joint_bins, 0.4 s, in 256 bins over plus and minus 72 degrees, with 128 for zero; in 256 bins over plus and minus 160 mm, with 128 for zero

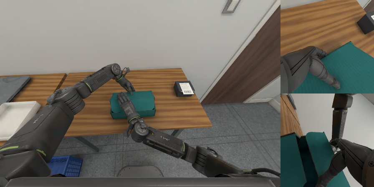R joints 19 16 -67 111 -50 -49 43, 467 81 143, 81 6 -58, 44 60 67, 81, tips 11 -31 89, 18 110 90, 3 111 91, -10 111 88, -26 104 71. L joints 67 18 -73 49 94 -73 38, 583 51 108, -62 -50 -61, -74 12 66, 81, tips 13 11 103, 18 -87 105, 3 -90 105, -11 -91 102, -24 -89 85. Torso joints 773. Base. Head 0 50. Camera 131 0 639, 64 0 -77, 0 -100 0

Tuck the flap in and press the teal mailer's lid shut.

131 127 129 122 130 131 130 255 129 128 128 128 128 128 128 128 128 128 128 128 128 128 128 128 128 128 129 128 128 128 255 128 128 128 128 127 127 128 128 128 128 129 129 128 129 129 128 128 128 128 128 128
